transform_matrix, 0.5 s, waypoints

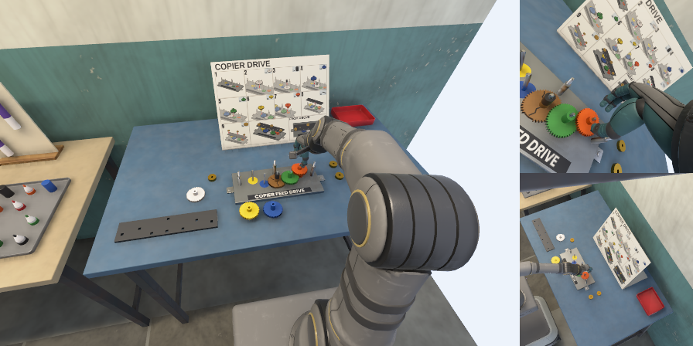R 514 -64 83, 4 -2 -100, 100 0 4, 33, tips 13 17 104, 20 62 106, 5 62 106. Base. Head -9 47. Camera 18 146 574, 68 -11 -73, -16 -99 0
matrix: -0.004 0.999 0.045 0.514 1.000 0.005 -0.023 -0.064 -0.024 0.045 -0.999 0.083; gripper: 0.033; thumb: 0.013 0.017 0.104; index: 0.020 0.062 0.106; middle: 0.005 0.062 0.106
base: 0.000 0.000 0.000
head: -0.161 0.814

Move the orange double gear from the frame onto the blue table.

matrix: -0.003 0.999 0.045 0.515 1.000 0.004 -0.023 -0.064 -0.024 0.045 -0.999 0.054; gripper: 0.014; thumb: 0.013 0.024 0.104; index: 0.020 0.051 0.105; middle: 0.005 0.051 0.106
